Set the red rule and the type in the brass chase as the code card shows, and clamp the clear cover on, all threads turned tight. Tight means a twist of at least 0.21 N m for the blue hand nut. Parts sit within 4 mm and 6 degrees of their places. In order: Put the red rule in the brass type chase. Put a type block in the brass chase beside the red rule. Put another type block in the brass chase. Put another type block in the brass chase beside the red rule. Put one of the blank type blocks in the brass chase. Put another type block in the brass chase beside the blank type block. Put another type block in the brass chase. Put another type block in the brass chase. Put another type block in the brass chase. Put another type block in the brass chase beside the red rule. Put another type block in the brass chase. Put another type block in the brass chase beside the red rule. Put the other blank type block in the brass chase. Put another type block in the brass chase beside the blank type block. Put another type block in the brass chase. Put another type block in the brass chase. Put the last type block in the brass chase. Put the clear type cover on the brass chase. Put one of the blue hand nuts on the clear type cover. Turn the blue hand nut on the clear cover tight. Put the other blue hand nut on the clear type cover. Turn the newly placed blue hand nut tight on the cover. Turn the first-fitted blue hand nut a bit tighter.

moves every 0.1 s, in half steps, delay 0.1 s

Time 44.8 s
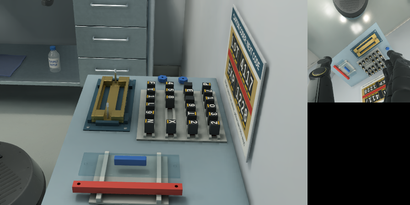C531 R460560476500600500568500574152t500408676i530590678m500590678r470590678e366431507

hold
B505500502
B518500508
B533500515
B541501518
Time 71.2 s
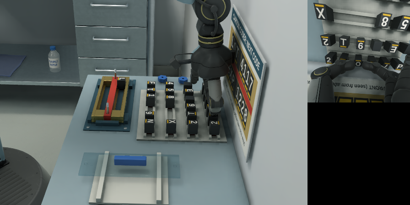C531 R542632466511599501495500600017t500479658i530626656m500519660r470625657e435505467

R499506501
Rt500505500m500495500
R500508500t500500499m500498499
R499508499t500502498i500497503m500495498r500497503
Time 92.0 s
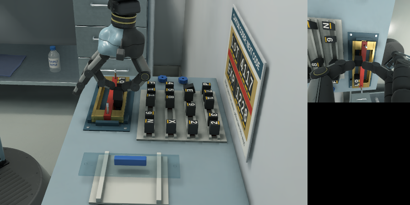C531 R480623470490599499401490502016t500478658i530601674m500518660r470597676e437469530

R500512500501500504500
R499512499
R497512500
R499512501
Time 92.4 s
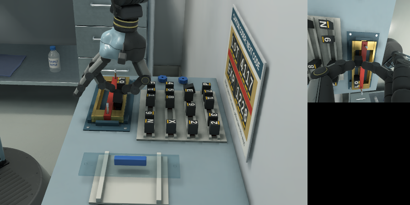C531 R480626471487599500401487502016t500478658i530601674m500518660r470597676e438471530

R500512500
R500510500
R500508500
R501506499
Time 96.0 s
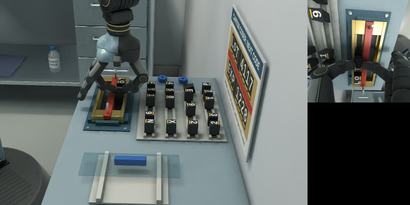C531 R479632484498600503400498502016t500479658i530601674m500518660r470597676e436468529

R500500511
R500500511
R500500511
R500500511
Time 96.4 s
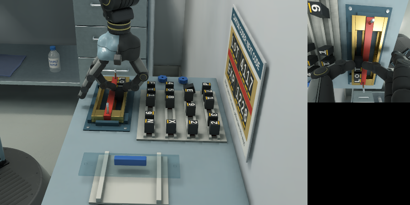C531 R479632486498600503400498502016t500479658i530601674m500518660r470597676e436468531

hold
hold
hold
hold
Rt500503498m500494497r500499500
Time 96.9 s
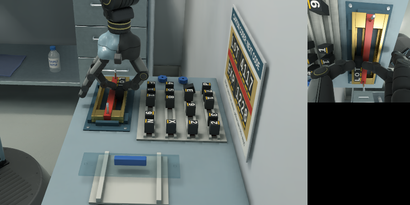C531 R479632487498600503400498502016t500479658i530601674m500518660r470597676e436468532

R500498500t500501499m500498499r500499500
R500494500t500499500m500501500r500501500
R500488500r500501500
R501468501t500498500m500502500
R511448503i500508495m500503500r500509495
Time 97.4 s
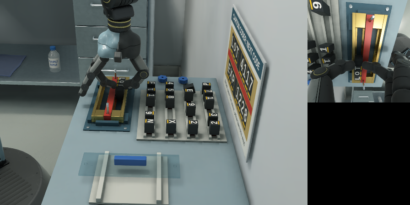C531 R479631487498600503400498502017t500478658i530601674m500519660r470598676e435467532

R551446512500502500500i500514491m500502500r500515491
R593462522i500518487r500520487
R621482528497504500500i500514490r500518487
R625496529i500511491r500513490
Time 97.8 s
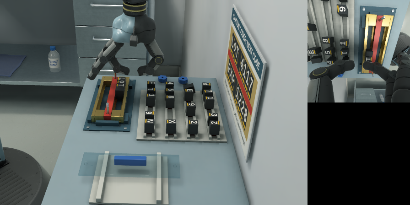C531 R493621490498600503400497503021t500477657i530615665m500521660r470613666e434465537

R611508526496504498500i500507494
R592518520r500504496
R555528514
R523532506
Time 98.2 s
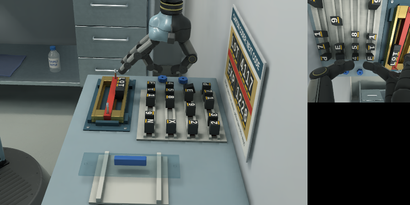C531 R514623495497600500400497505021t500477657i530623658m500521660r470623658e442478544

R503522500i500501499
hold
hold
hold
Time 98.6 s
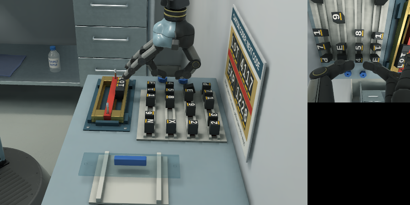C531 R515627496498600501400498505021t500477657i530624657m500521660r470624657e444482544

hold
hold
R500510500500498500500
R499520501499494499500
R499524501
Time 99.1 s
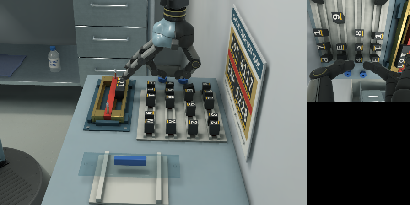C531 R515627496498600501400498505021t500477657i530625657m500521660r470624657e445482543

R499520501
R499514499
R499510499
hold
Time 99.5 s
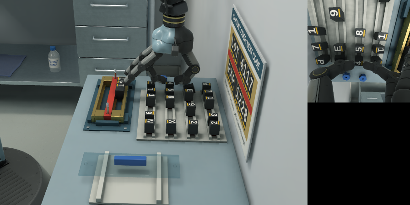C531 R515632496499600500400499503021t500477657i530625657m500521660r470624657e446484543

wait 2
Rt500503500m500496500
R500502500t500505500m500495500
Rm500495500
Rt500499500m500499499
